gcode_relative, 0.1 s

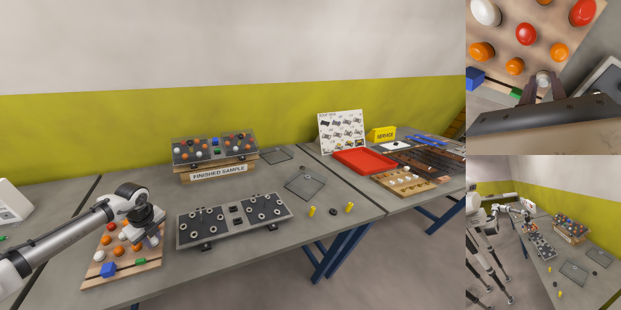R 628 154 33, 0 1 -100, 64 -77 0, 26. Base. Camera 256 -26 581, 81 -25 -53, -29 -96 0

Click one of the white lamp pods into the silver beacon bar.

G91 G1 X0.2 Y-1.1 Z11.0 A0.0 B0.0 C0.0 S16.3
